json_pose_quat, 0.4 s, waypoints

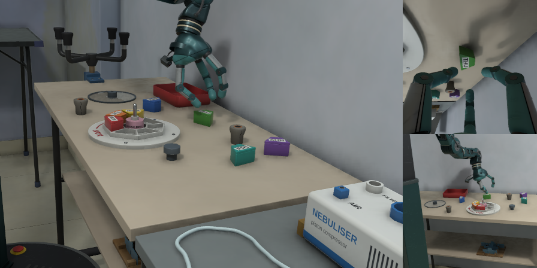R 517 94 72, 45 -10 -89, 78 53 34, 54, tips 0 -35 153, 30 17 152, -30 18 152. Base. Camera 666 -1003 338, -14 94 -31, 98 16 5
{"arm": {"position": [0.517, 0.094, 0.072], "rotation": [0.226, 0.479, 0.845, 0.071], "gripper": 0.054, "thumb": [0.000, -0.035, 0.153], "index": [0.030, 0.017, 0.152], "middle": [-0.030, 0.018, 0.152]}, "base": [0.000, 0.000, 0.000]}

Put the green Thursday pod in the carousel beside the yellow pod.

{"arm": {"position": [0.517, 0.093, 0.042], "gripper": 0.051, "thumb": [0.000, -0.032, 0.153], "index": [0.029, 0.016, 0.153], "middle": [-0.028, 0.017, 0.153]}}
